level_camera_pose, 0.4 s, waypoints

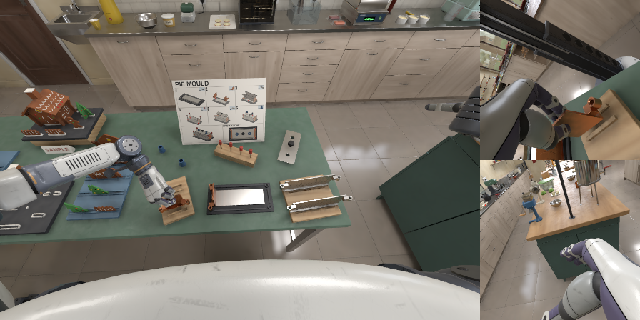R 513 286 334, 22 60 77, 96 3 -29, 96, tips 15 -12 123, 21 106 124, 4 106 125, -13 107 122, -28 104 102. L -250 618 260, 39 92 6, -35 9 93, 0, tips 15 -38 124, 24 -51 126, 6 -53 125, -9 -40 59, -21 -39 54. Base. Head -3 55. Camera 724, 0 82 57, 100 0 0
R628571334522560577596503471096t500500500i500500500m500500500r500500500l500500500 L437654315539592506465509593000t500500500i500500500m500500500r500500500l500500500 B500500500 E500500

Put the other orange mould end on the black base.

R628571333 L456642318536592514445509583001t502481493i497511495m500508496r499498498l500499498
